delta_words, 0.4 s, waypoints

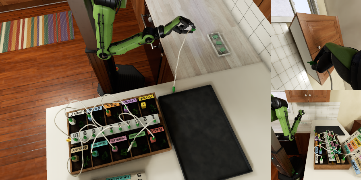R 271 681 666, 93 19 -31, 31 -86 40, 1, tips 16 35 124, 17 57 125, 6 45 63, -10 43 56. Base. Camera 1934, -2 90 43, 100 2 0

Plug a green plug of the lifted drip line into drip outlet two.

R left 40 up 30 away 10 cw 2 tipright 12 close 1t502517494i502483493m500500500r500500500 B500500500
